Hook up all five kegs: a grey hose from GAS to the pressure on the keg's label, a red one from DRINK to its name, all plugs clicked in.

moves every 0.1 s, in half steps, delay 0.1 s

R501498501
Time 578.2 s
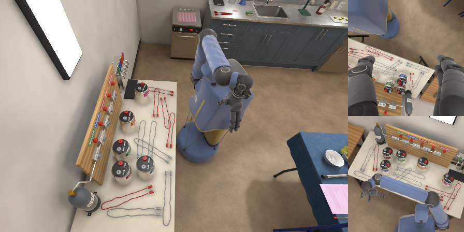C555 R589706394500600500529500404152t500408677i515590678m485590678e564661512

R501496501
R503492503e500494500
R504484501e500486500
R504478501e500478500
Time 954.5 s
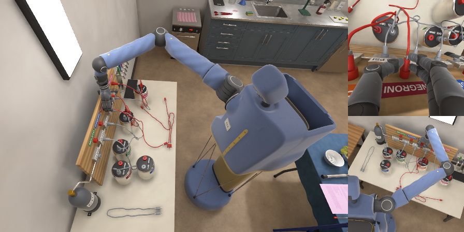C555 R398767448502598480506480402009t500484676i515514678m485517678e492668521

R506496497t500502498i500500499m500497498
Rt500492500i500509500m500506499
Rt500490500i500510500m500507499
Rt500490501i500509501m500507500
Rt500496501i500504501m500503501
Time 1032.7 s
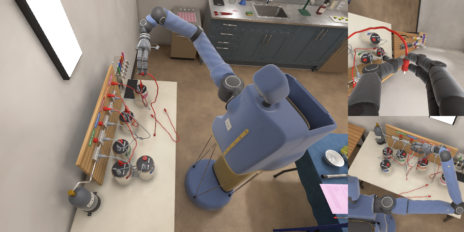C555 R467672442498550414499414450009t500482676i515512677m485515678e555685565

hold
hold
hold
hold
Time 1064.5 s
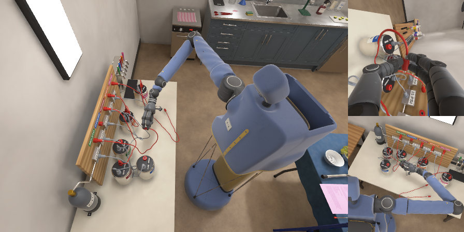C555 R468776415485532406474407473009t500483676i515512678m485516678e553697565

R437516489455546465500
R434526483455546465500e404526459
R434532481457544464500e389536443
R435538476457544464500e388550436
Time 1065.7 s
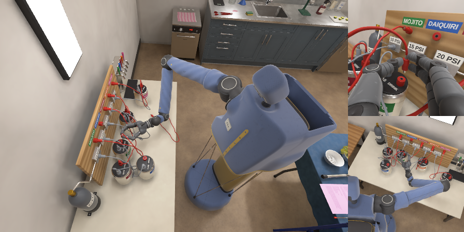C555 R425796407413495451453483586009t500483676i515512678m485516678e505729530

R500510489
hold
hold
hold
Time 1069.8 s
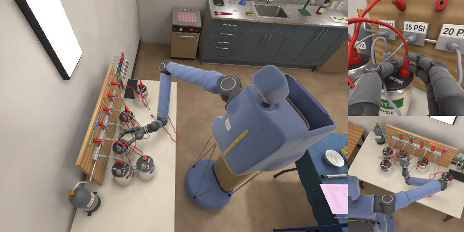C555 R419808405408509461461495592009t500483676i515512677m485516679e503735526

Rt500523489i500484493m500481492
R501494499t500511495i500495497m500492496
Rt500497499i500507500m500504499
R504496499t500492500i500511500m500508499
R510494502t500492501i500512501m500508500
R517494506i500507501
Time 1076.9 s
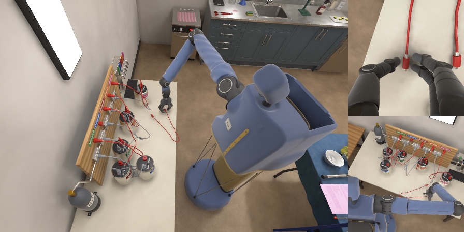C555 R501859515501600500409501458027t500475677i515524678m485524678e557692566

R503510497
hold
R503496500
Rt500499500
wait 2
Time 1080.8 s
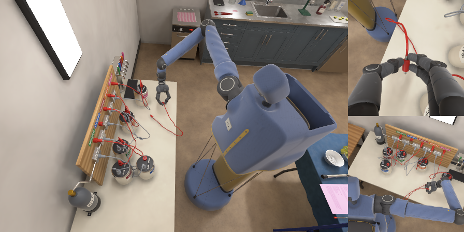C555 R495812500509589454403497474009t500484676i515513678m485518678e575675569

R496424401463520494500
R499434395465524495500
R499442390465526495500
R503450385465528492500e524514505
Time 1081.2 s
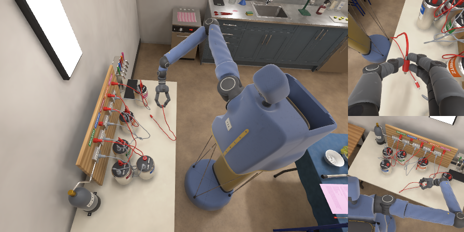C555 R494798482504577436401495488009t500484676i515513678m485518678e582673570

R503458383463530488500
R505462378461534485500
R503470377461538482500
R503476377459538481500
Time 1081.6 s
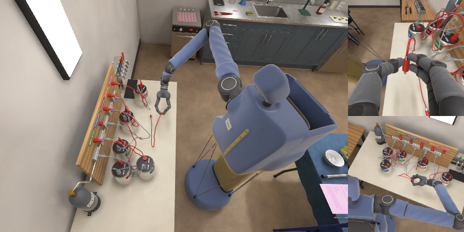C555 R494789457494558419401504510009t500484676i515513678m485518678e584676571

R502480373458540480500
R499486376459540481500
R495492377461538485500
R491496381463538491500
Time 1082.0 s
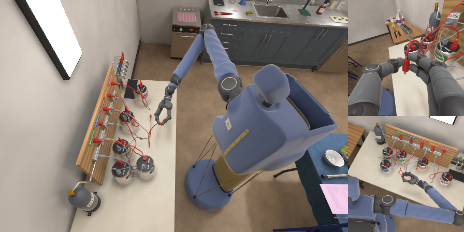C555 R493785431477537410408524532009t500484676i515513678m485518678e576684570

R489500391470534498500
R487504404477528502500
R483506411482526504500
R482510418487526510500e385590447
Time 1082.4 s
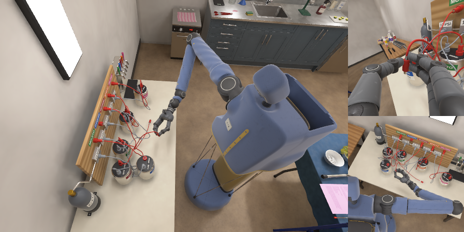C555 R489784408458518411418535546009t500484676i515513678m485518678e554699565

R479514420493524515500
R474516425495524518500
R473526429501524521500
R469530430508524526500
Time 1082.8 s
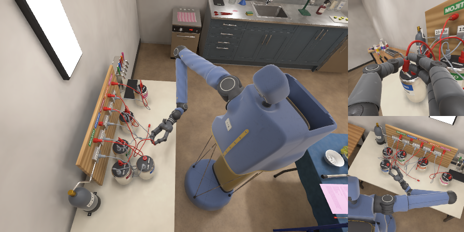C555 R483788390441507419424530558009t500484676i515513678m485518678e530719552

R466534436514526529500
R466536441517526529500
R470536451517522529500
R475530460514518523500e470578429
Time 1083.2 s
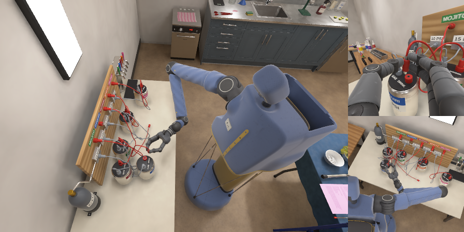C555 R475795377428501430431508572009t500484676i515513678m485518678e516743533

R486522474510514516500
R496510487
hold
hold
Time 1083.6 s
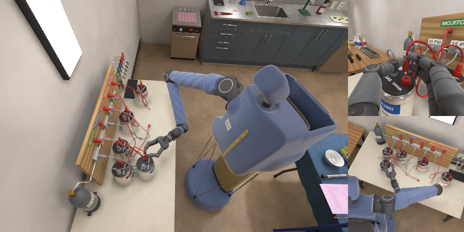C555 R471799373423498436436498577009t500484676i515513678m485518678e511755522

hold
hold
hold
R501496496
hold
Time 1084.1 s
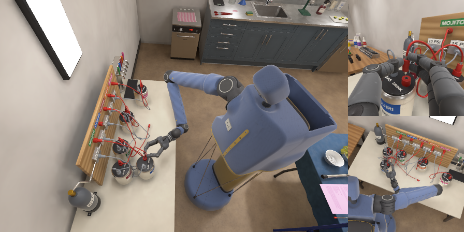C555 R471799373423498436436498577009t500484676i515513678m485518678e511755522

hold
hold
R499510501501500501500
R494522506
R494522503501500501500
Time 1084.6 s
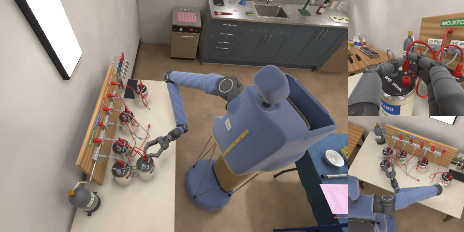C555 R471799373423498436436498577009t500484676i515513678m485518678e511756522

R496516499
R499510496
R497508494
R497506494
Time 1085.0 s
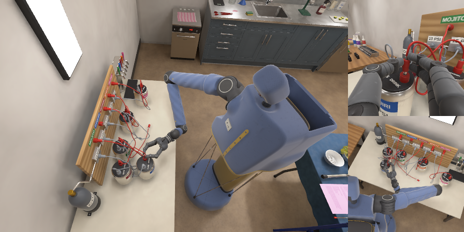C555 R469803373423498436436497577009t500484676i515513678m485518678e512757521

R497504494
R501504496
R503506497e496496499
R503506500
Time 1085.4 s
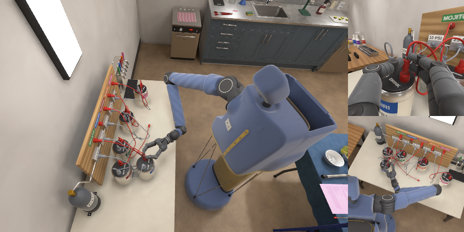C555 R468805372423498436436497577009t500484676i515513678m485518678e511758520

R503506500
R503506500
hold
hold
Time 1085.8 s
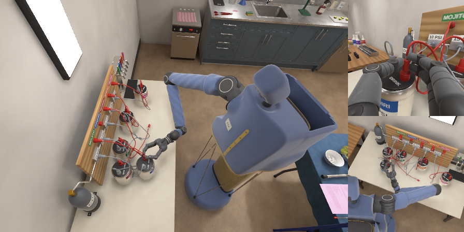C555 R469806372423497436436497577009t500484676i515513678m485518678e511758519

hold
R504510499
R504520499e514512506
R503526500e521518507
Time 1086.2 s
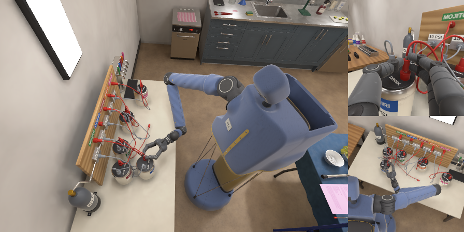C555 R469807372423497436436497577009t500484676i515513678m485518678e511758519

R503530500e520516509
R503524500e514510506
hold
hold
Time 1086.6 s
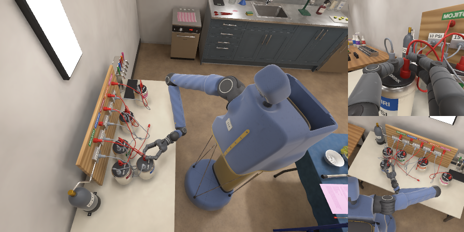C555 R469809372423496436436497577009t500484676i515513678m485518678e514761520

R503506500
R503492500
R503492500
R503492500
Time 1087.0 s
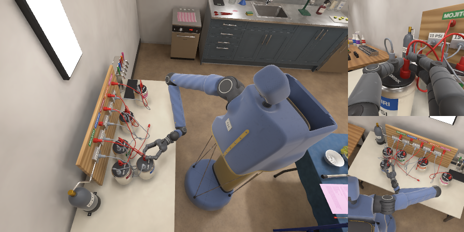C555 R469808372423498436436497577009t500484676i515513678m485517678e514761521

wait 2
Rt500521490i500484493m500482493
R504496499t500510495i500495496m500492496
Rt500496500i500507500m500503500
Rt500491501i500511500m500506500
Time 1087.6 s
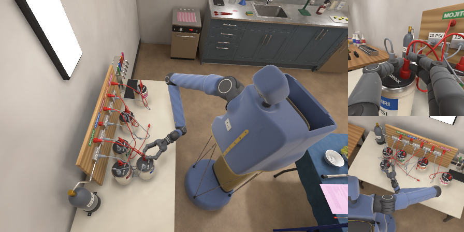C555 R469808372423498436436497577010t500484676i515513678m485518678e515761521

R508496503t500490501i500511501m500506500
R514496509t500493501i500506501
R522496517t500498500m500502500
R528496520e512490519
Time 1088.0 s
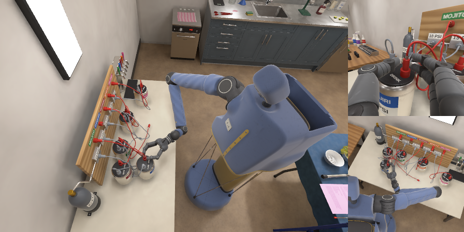C555 R470807374423498436436497577028t500474676i515524678m485524678e515760522

R521496513e505492511
R508496503
hold
hold
R518492513
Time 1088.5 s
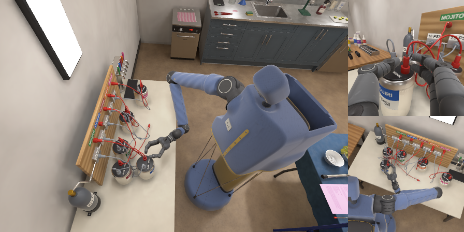C555 R474807376423498436436497577028t500474676i515525678m485524678e517759524

R539488529
R557484545
R567482552500498500500e535470547
R561484560510492496500e534430567
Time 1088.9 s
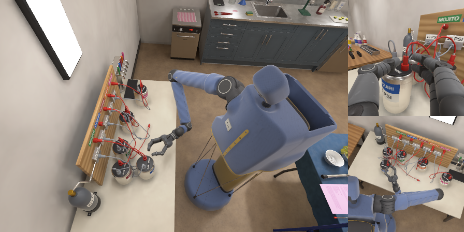C555 R480805382423498436436497577028t500474676i515524678m485524678e521758529

R551488564518486493500e540396584
R544490569523482489500e551370593
R538496574523482489500e559360593
R533504580524482488500
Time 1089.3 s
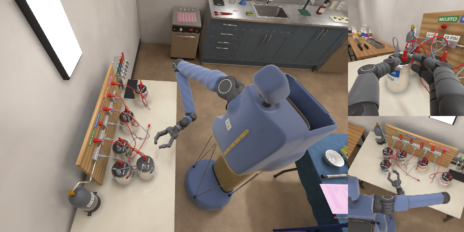C555 R492803396429509431430492571028t500474676i515524678m485524678e530740545

R527508582524482488500
R523510587524482488500
R520512589527484488500
R514516595530484485500
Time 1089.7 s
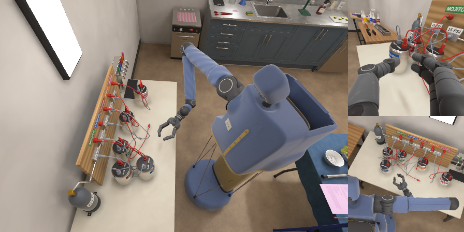C555 R497805411437525426422488562028t500474676i515524678m485524678e545712560

R507522602531484484500
R500528609536484482500
R494530612538484482500e593414521
R485534614541484479500
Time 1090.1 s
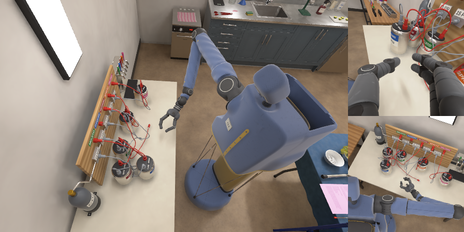C555 R500811435450549429414484549028t500474676i515524678m485524678e565689568

R477538614543484478500
R463542605546484478500
R448548595548484478500
R430552574550486477500
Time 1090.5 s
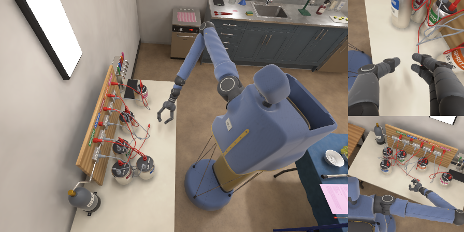C555 R495820459466575442407484534028t500474676i515524678m485524678e575679570

R413554548548488478500
R409554524546488481500
R412554510541488482500
R421554502540488484500
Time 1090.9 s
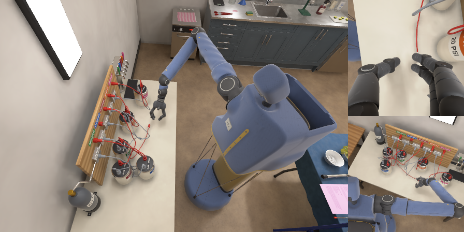C555 R482831471482591464403489522028t500474676i515524678m485524678e557692566

R435554496536490485500e374582439
R448550492533492488500
R465542492528492489500
R482534493523494492500
